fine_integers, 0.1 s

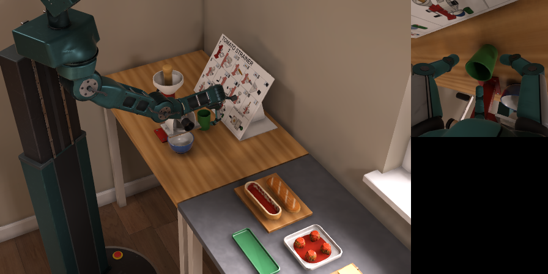R 158 582 938, -41 11 -90, 22 -95 -21, 87, tips 0 -52 153, 45 26 152, -45 26 153. Base. Camera 1172 -993 2335, -42 65 -63, 84 54 0
15835,58208,93845,-28874,-3881,6050,8705,0,-5199,15279,4479,2586,15248,-4483,2588,15260,0,0,0

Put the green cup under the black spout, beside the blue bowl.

15698,58270,92388,-28865,-3879,6024,8707,0,-5221,15280,4500,2617,15250,-4505,2619,15262,9,0,4
